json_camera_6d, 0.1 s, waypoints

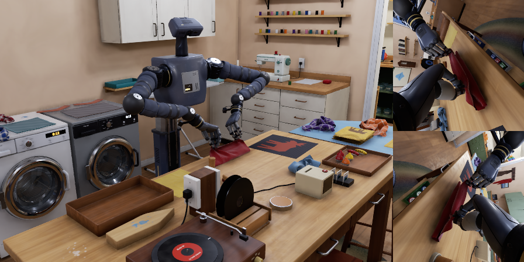R 91 76 1903, 36 93 -4, 69 -23 69, 0, tips 16 43 124, 23 51 126, 7 51 127, -13 47 121, -28 49 109. L 219 34 2032, 35 93 -4, 69 -23 69, 0, tips 16 -39 126, 22 -50 126, 8 -50 126, -13 -47 122, -28 -49 109. Base. Camera 734, -2 -95 -30
{"right": {"position": [0.091, 0.076, 1.903], "rotation": [-0.630, 0.276, 0.726, 0.690, -0.231, 0.686], "gripper": 0.000, "thumb": [0.016, 0.043, 0.124], "index": [0.023, 0.051, 0.126], "middle": [0.007, 0.051, 0.127], "ring": [-0.013, 0.047, 0.121], "little": [-0.028, 0.049, 0.109]}, "left": {"position": [0.219, 0.034, 2.032], "rotation": [-0.636, 0.273, 0.722, 0.686, -0.230, 0.691], "gripper": 0.000, "thumb": [0.016, -0.039, 0.126], "index": [0.022, -0.050, 0.126], "middle": [0.008, -0.050, 0.126], "ring": [-0.013, -0.047, 0.122], "little": [-0.028, -0.049, 0.109]}, "base": [0.000, 0.000, 0.000]}

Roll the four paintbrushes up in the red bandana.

{"right": {"position": [0.080, 0.091, 1.920], "rotation": [-0.623, 0.299, 0.723, 0.689, -0.230, 0.688], "gripper": 0.000, "thumb": [0.020, 0.078, 0.105], "index": [0.018, 0.028, 0.114], "middle": [0.005, 0.039, 0.120], "ring": [-0.013, 0.048, 0.122], "little": [-0.028, 0.049, 0.109]}, "left": {"position": [0.207, 0.048, 2.047], "rotation": [-0.627, 0.295, 0.721, 0.686, -0.231, 0.690], "gripper": 0.001, "thumb": [0.020, -0.078, 0.105], "index": [0.018, -0.028, 0.115], "middle": [0.005, -0.038, 0.119], "ring": [-0.013, -0.048, 0.122], "little": [-0.027, -0.050, 0.109]}, "base": [0.000, 0.000, 0.000]}
